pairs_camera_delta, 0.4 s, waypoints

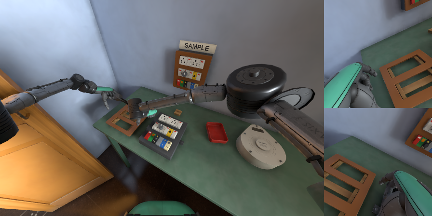R -101 51 602, -23 61 76, 47 -61 63, 60, tips 15 -4 124, 15 98 125, 6 44 74, -10 40 66, -22 39 59. L -301 -33 684, 25 79 57, -49 61 -63, 61, tips 15 5 124, 15 -99 125, 6 -44 74, -10 -40 66, -21 -39 60. Base. Head 0 38. Camera 537, 0 -72 -70

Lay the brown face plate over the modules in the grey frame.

R: position x=-4 y=+3 z=+3 rotation rx=+0.2 ry=+0.4 rz=+0.7 grip=+1 thumb thumb_x=+0 thumb_y=+1 thumb_z=+1 middle middle_x=+0 middle_y=+0 middle_z=+0 ring ring_x=+0 ring_y=+0 ring_z=+0 little little_x=+0 little_y=+0 little_z=+0 | L: position x=+1 y=+0 z=-1 rotation rx=+0.0 ry=+0.0 rz=+0.1 grip=-1 thumb thumb_x=+0 thumb_y=-1 thumb_z=+0 index index_x=+0 index_y=+0 index_z=+0 middle middle_x=+0 middle_y=+0 middle_z=+0 ring ring_x=+0 ring_y=+0 ring_z=+0 little little_x=+0 little_y=+0 little_z=+0 | base forward=+0 left=+0 turn_left=+0.0
